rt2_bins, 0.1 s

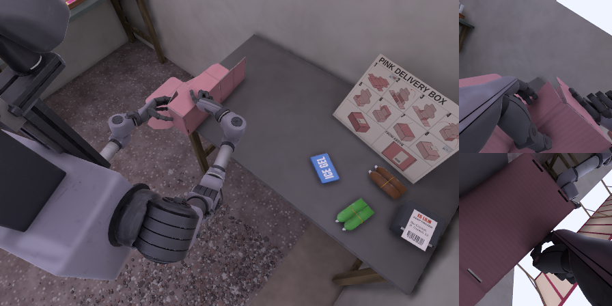R 629 6 986, 89 42 18, -42 91 -8, 0, tips 32 78 95, 26 110 121, 5 40 64, -11 37 58, -27 36 54. L 535 142 899, 32 -90 -30, -95 -32 -3, 74, tips 15 -3 125, 25 -93 125, 5 -90 125, -15 -91 121, -37 -90 109. Base. Camera -4 -402 1810, 41 22 -88, 36 -93 -6

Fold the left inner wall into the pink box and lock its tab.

0 128 128 128 128 128 128 255 128 128 128 128 128 128 128 128 128 128 128 128 128 128 128 128 123 128 126 128 117 67 128 125 128 128 129 128 128 128 128 128 129 128 128 129 128 128 128 128
